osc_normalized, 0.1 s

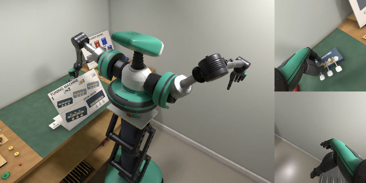R 391 -450 418, 0 0 -100, 100 0 0, 96, tips 15 -12 123, 21 106 124, 4 106 125, -13 107 122, -28 104 102. L 113 774 57, -2 0 -100, 0 -100 0, 0, tips 15 -37 124, 17 -59 125, 7 -44 65, -10 -40 58, -21 -40 52. Base. Camera -746 -526 1092, 64 44 -62, 60 -80 5

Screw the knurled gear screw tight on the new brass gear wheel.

[0.000, 0.000, 0.000, 0.000, 0.000, 0.000, -1.00, 0.000, 0.000, 0.000, 0.000, 0.000, 0.000, 0.000, 0.000, 0.000, 0.000, 0.000, 0.000, 0.000, 0.000, 0.000, 0.000, 0.000, 0.000, 0.000, 0.000, 0.000, 0.99, 0.000, 0.000, 0.000, 0.000, 0.000, 0.000, 0.000, 0.000, 0.000, 0.000, 0.000, 0.000, 0.000, 0.000, 0.000, 0.000, 0.000, 0.000]
